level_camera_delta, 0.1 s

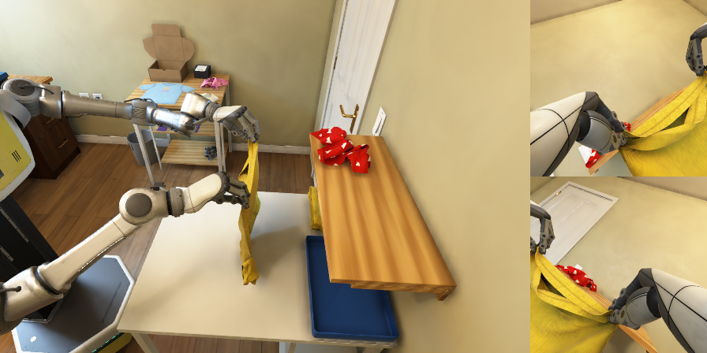R -40 505 496, 71 67 24, 63 -75 22, 0, tips 17 43 136, 26 54 136, 9 56 136, -11 51 131. L -23 504 769, 69 66 -30, -60 75 27, 0, tips 18 -45 134, 26 -55 136, 5 -54 135, -11 -52 132. Base. Camera 1697, 2 65 76, 100 -4 0

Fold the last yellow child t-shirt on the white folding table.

R519482500502503493500t506545475i492476488m496486493r500500500 L519481500497497494500t505461477i493525487m501513493r500500500 B500500500
